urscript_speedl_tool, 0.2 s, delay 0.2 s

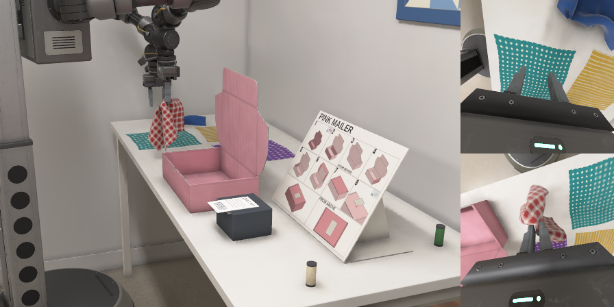R -222 409 2023, 0 100 0, -31 0 95, 9. L -299 499 2369, 0 100 0, 95 0 32, 44. Base. Camera 1412, 0 29 96, 100 -1 0

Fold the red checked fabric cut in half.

speedl(in_tool([-0.012, 0.080, 0.059, 0.00, 0.00, 0.00]), a=5) # right
rq_move(239) # right
speedl(in_tool([0.000, 0.000, 0.000, 0.00, 0.00, 0.00]), a=5) # left
rq_move(151) # left
set_base([0.000, 0.000, 0.00])
